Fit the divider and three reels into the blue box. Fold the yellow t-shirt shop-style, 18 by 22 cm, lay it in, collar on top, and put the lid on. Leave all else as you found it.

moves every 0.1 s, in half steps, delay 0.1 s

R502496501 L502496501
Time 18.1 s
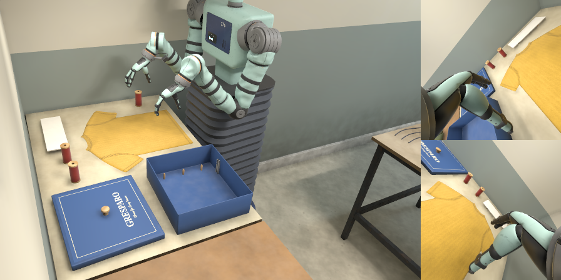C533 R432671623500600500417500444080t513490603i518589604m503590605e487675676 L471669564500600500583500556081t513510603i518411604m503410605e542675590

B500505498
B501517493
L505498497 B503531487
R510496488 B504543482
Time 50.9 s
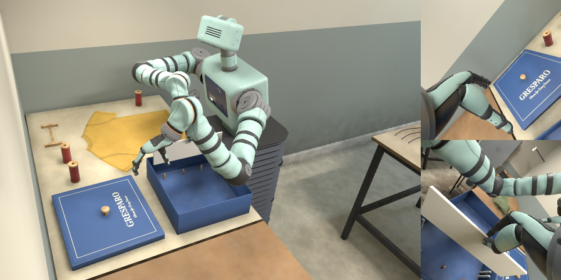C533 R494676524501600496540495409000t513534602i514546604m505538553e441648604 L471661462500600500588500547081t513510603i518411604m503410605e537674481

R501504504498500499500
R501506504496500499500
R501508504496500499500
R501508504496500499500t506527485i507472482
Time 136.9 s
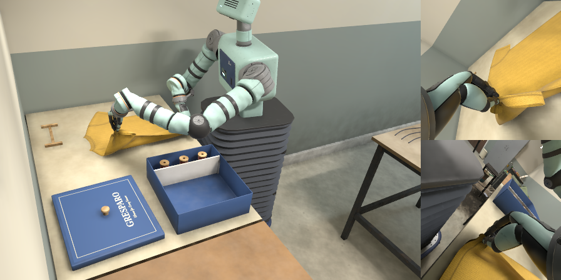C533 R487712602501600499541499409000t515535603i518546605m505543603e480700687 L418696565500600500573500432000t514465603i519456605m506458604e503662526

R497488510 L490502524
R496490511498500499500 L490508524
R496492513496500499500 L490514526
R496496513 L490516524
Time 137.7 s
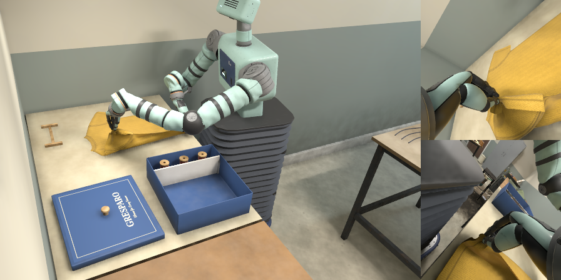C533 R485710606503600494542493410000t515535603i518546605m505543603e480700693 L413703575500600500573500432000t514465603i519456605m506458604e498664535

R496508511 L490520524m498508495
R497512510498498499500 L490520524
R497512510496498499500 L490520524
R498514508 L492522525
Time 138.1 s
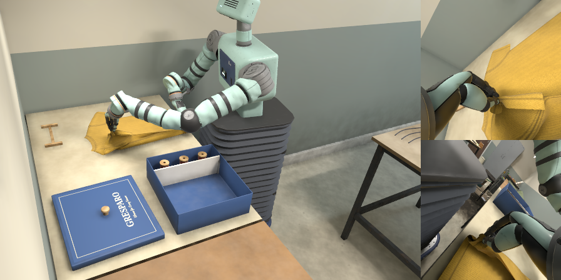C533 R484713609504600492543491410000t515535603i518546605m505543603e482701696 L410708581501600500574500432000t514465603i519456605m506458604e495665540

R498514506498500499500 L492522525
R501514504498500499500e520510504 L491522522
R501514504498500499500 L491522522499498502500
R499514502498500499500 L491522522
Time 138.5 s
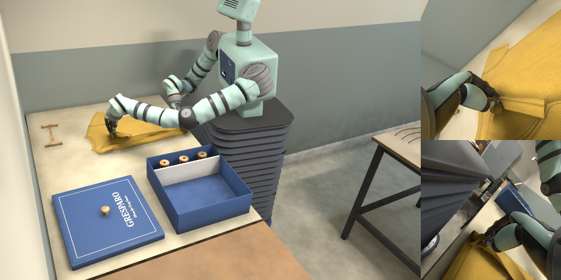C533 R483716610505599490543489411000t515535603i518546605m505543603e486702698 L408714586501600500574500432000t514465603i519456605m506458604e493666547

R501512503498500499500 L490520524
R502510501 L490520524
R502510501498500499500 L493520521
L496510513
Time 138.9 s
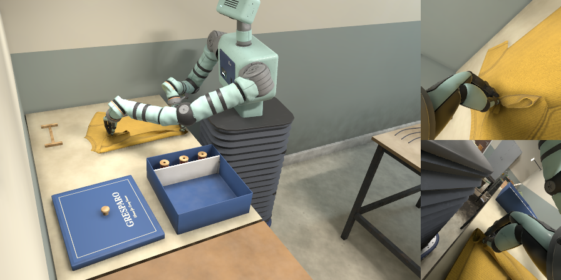C533 R483719610506599489543487411000t515535603i518546605m505543603e489704699 L405719591500600500574500433000t514465603i519456605m506458604e491667554

L501502504
hold
hold
hold
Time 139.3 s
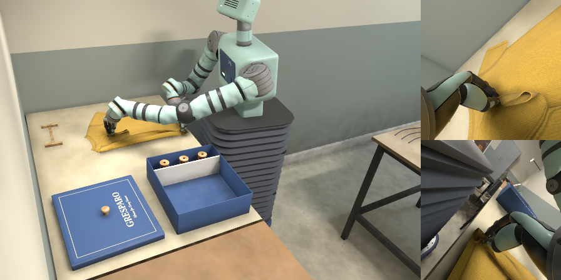C533 R483720610506599488543487411000t515535603i518546605m505543603e490704700 L404721592500600500574500433000t514465603i519456605m506458604e490666557

hold
R503498499
hold
R501498498
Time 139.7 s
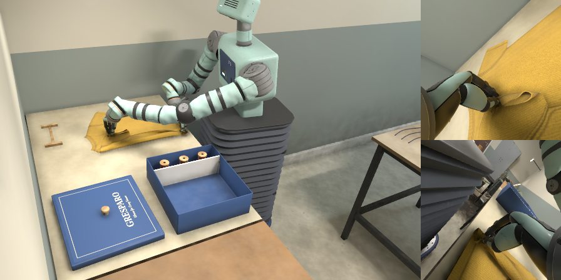C533 R483720610506599488543487411000t515535603i518546605m505543603e490704700 L404721592500600500574500433000t514465603i519456605m506458604e490666557

hold
hold
hold
Rt502527485i498479489m499493497 L503496499t503472484i497521489m498508496
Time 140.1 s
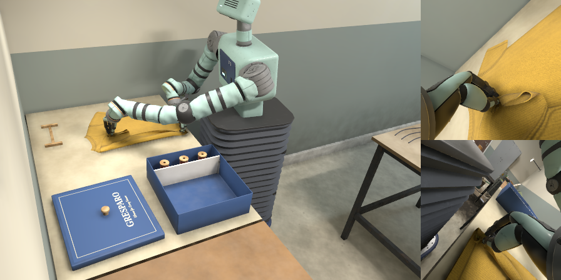C533 R483720610506599488543487411000t515535603i518546605m505543603e489704699 L404721592500600500574500433000t514465603i519456605m506458604e490666557

Rt500515493i499488494m499499499 L503492499t501483493i498512494m498504498
Rt499499500i500500499m499506501 L504492501t499500500i499499499m498495501
Rt498494502i500502500m500507502 L504492501t499504501i499496500
Rt498488502i500506500m500511502 L502492501t499510501i499491500m498489502
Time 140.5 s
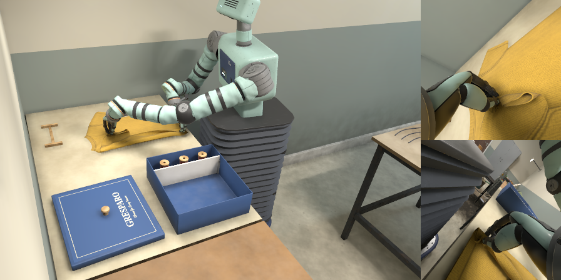C533 R483720610506599488543487411000t514535603i518548605m503545603e489704699 L404720593500600500574500433000t514465604i518454605m505456604e490666557

R502496501t498491501i500505500m500506501 L502492501t499507501i499496500m498494501
R501494503t499491500i500507500m500506500 L504490501t500508500i500493499m499493500
R501494504t500498500i500502500m500501500 L502488501t500502500i500498500m500498500
R498490506t500496500i500505500m500504500 L501488503t500506500i500494500m501495500
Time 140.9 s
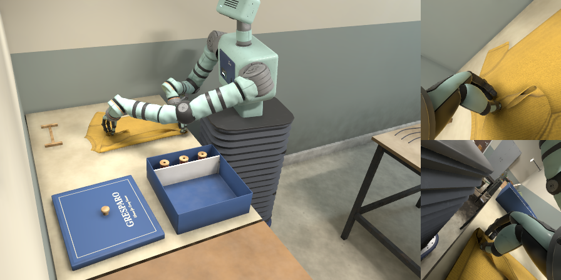C533 R483720610506599488543487411017t512524604i518554605m503554605e489704700 L404719593500600500574500433015t513474604i517447605m503447605e490666556

R498486506i500503500 L501484504t500503500i500498500m500498500
R500480506t500497500i500504500m500504500 L501476504t500505500i500496500m500496500
R498474508i500502500 L500470506t500503500m500497500
R498466508 L500466508
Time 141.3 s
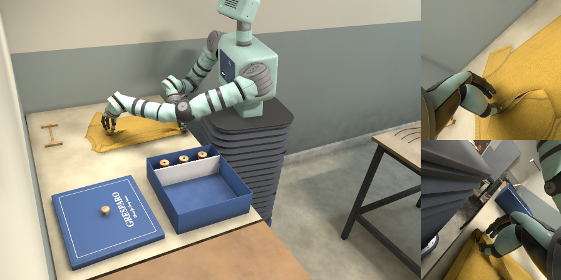C533 R482717612506599488543487411024t512521604i518558605m503558605e487703701 L404715594500600500574500433023t513479604i518443605m503443605e489665556

R498460508e477488501 L500462508
R498458506e476486497 L500458506
R501460504e473484498 L501460504
R501466503 L501466503
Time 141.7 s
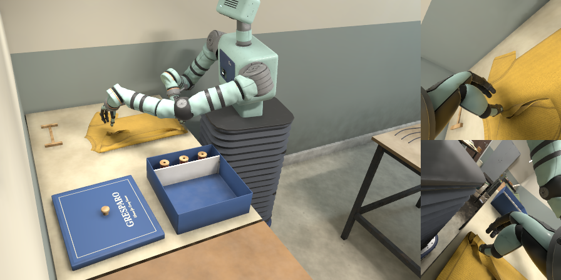C533 R481708613506599488543487411025t512521604i518559605m503559605e482700701 L403707595500600500574500433026t512480604i518442605m503441605e488661556

R501474503 L502472501
R502486501 L502482501
hold
hold
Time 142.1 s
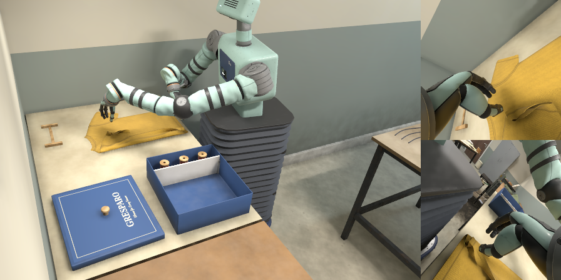C533 R481704614506599488543487411025t512521604i518559605m503559605e478697701 L402703596500600500574500433026t512480604i518442605m503441605e487659555

hold
hold
hold
L505498497
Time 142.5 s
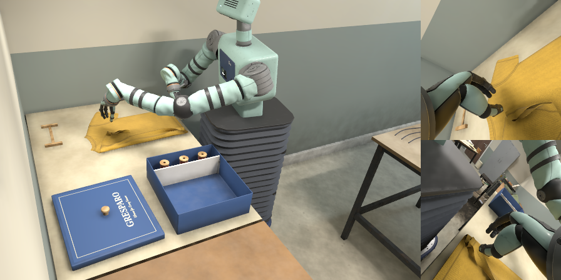C533 R481704614506599488543487411025t512521604i518559605m503559605e478697701 L403703596500600500574500433026t512480604i518442605m503441605e487659555

hold
hold
hold
R507500492501498503500t501502500 L509498492
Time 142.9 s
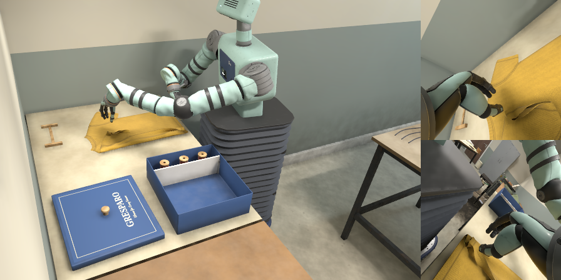C533 R481704614506599488543487411025t512521604i518559605m503559605e478697701 L403703595500600500574500433026t512480604i518442605m503441605e488659555

R512502481t501508498i500496499m500498499 L516502482
R516508467506500502500t500504500i500496500m500496500 L527510468
R521514460507500504500t500503500 L532516458
R521520458505500504500t500501501i500497501m500497501e510514455 L533522456
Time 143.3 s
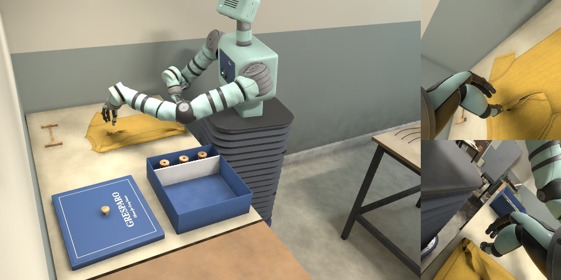C533 R483706609504599491544490411018t513525604i518555605m503556605e477698697 L406705590500600500574500433026t512480604i518442605m503441605e490662549

R520526462504500501500t500502500i500496500m500496500 L531530459501500498500
R517530474503500503500t500503500i500495500m500496500 L526534470
R509530486503500503500t501507498i500495498m500498499 L518536483
R503528499503500503500t500501500i500498500m500499500 L508534494
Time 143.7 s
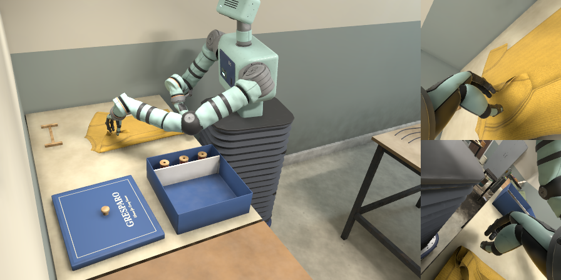C533 R487713601502600495544494411011t513528604i518551605m503552605e480701689 L412713582500600500574500433026t512480604i518442605m503441605e496668542

R500524506503500503500t500504499i500497499m500498500 L501528503
R496514513504500501500t501511496i499492497m500496498 L496514511500498500500
R492504519504500501500t500499500i499500500m501500500 L494504519500496500500
R490498520503500503500t500504499i500498500m500499500e498496512 L490500524499496502500
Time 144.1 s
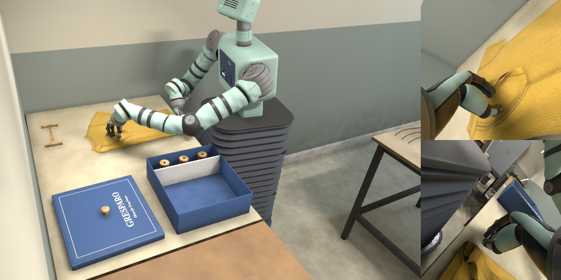C533 R486718603501600498545497411000t514535602i517545603m503549604e482701690 L412718583501600500575500434026t512480604i518442605m503441605e497671543

R489498522503500503500t499493503i501505502m500501502 L490498524499494502500
R491498522504500501500t500500501i500501500m499500500 L490498524500494500500
R491498522506500502500t500495502i500504501m500501501 L491500522500496500500
R490500520505500504500 L490498524500496500500
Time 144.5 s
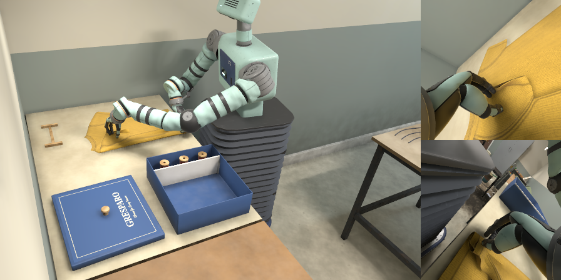C533 R484718608500600500545500410005t513531604i518548605m503550605e481700694 L409719588500600500577500437026t512480604i518442605m503441605e495670548

R490500520505500504500 L490498524500496500500
R492502520506500502500 L492500525499496502500
R492506519508500502500 L492498525499496502500
R492506519507500504500 L492498525500496500500
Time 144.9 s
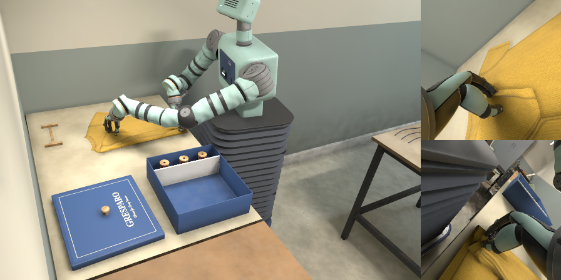C533 R481719613498600505544505411009t513529605i518550605m504551606e479699697 L407720594500600500579500439026t512480604i518442605m503441605e492669553

R492504519 L492498525500494500500
R492502519504500501500e501500511 L492498525
R493500517506500502500 L492496525499496502500
R493498517505500504500m500499499 L493496523499494502500
